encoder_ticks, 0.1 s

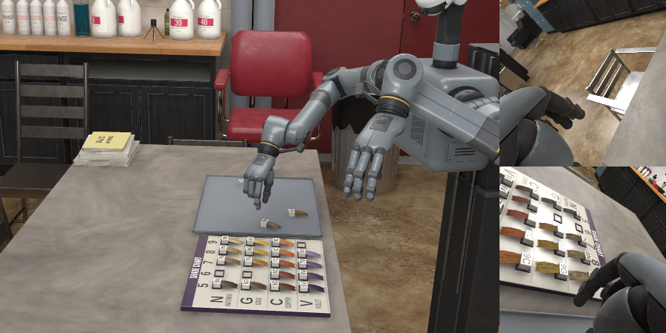R joints 17 76 -44 128 55 -39 12, 482 -188 853, 3 3 -100, 70 71 4, 23, tips 17 19 124, 26 73 125, 6 44 75, -13 40 67. L joints -11 82 35 134 64 -104 72, 434 442 1153, 0 0 -100, -71 -70 0, 96, tips 17 13 122, 29 -106 123, 6 -107 125, -18 -107 121. Torso joints 657. Base. Camera 944 1600 1633, -22 -91 -34, -97 22 2
2245,2908,1543,3501,2671,1609,2188,23,17,19,124,26,73,125,6,44,75,-13,40,67,1921,2986,2447,3569,2774,859,2864,96,17,13,122,29,-106,123,6,-107,125,-18,-107,121,657,0,0,2048

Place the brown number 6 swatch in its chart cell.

2189,2944,1560,3519,2645,1642,2214,22,17,19,124,26,73,125,6,44,75,-13,40,66,1921,2987,2446,3569,2774,860,2864,96,17,13,122,29,-106,123,6,-107,125,-18,-107,121,657,0,0,2048
